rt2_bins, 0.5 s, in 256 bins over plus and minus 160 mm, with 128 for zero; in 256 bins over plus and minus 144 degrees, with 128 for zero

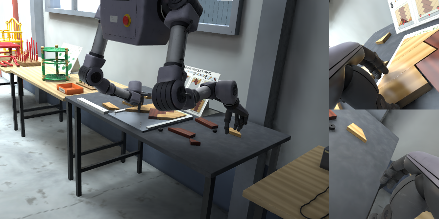R 292 -331 145, 0 0 -100, 100 0 0, 56, tips 15 11 124, 24 82 125, 5 82 125, -11 40 66, -27 38 59. L 351 378 46, 22 21 -95, -68 -66 -30, 56, tips 15 -11 125, 24 -82 125, 5 -82 125, -11 -40 64, -27 -38 58. Base. Camera -800 -1013 613, 67 68 -30, 73 -68 7

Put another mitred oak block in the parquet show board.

0 128 128 128 128 128 128 106 128 128 128 128 128 128 128 128 128 128 128 128 128 128 128 140 164 156 123 133 118 103 128 129 128 128 127 128 128 128 128 128 128 129 128 128 129 128 128 128
